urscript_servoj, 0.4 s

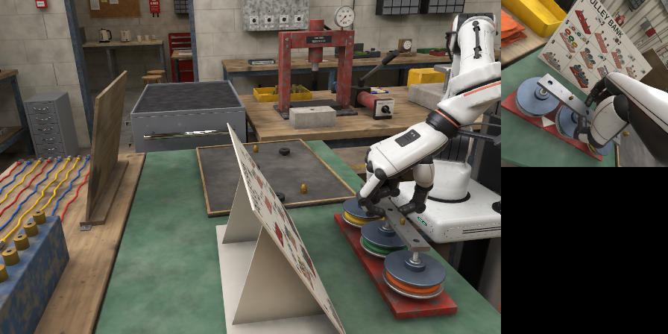R joints -57 14 91 -61 76 51, 484 437 104, 1 -10 -99, 100 -4 2, 13, tips 26 43 155, 25 90 155, 9 64 89, -14 61 79, -31 59 72. Torso joints 347. Base. Camera 854 1090 501, -12 -92 -37, -99 14 -3
servoj([-1.0001, 0.2411, 1.5876, -1.0578, 1.3227, 0.8825])
rq_move(231)
set_thumb([0.026, 0.043, 0.155])
set_index([0.025, 0.090, 0.155])
set_middle([0.009, 0.064, 0.089])
set_ring([-0.014, 0.061, 0.079])
set_little([-0.031, 0.059, 0.072])
set_torso([0.347])
set_base([0.000, 0.000, 0.0000])

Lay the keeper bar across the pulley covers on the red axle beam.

servoj([-0.9805, 0.2375, 1.5776, -1.0046, 1.3072, 0.8027])
rq_move(255)
set_thumb([0.026, 0.060, 0.147])
set_index([0.027, 0.073, 0.147])
set_middle([0.009, 0.063, 0.090])
set_ring([-0.015, 0.061, 0.080])
set_little([-0.030, 0.059, 0.073])
set_base([0.000, 0.000, -0.0003])
